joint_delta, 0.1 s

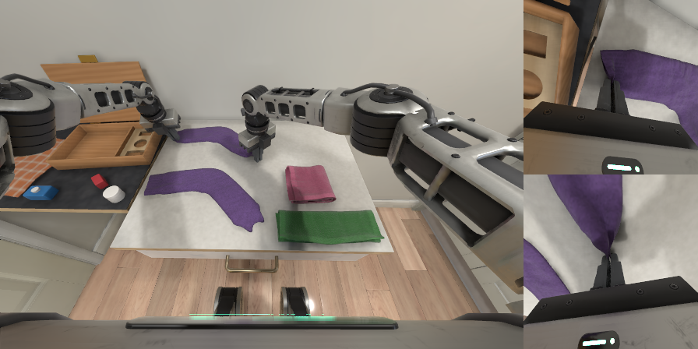R joints 82 -4 -104 45 94 -74 7, 538 14 128, 0 0 -100, 67 -75 0, 3. L joints 87 28 -124 37 -61 51 12, 646 336 129, 27 -3 -96, 12 -99 7, 4. Torso joints 378. Base. Head 0 52. Camera 116 0 572, 62 0 -79, 0 -100 0

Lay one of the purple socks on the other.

R546551478647514506589502 L563580495668418503595502 T502 B500500500 E500500
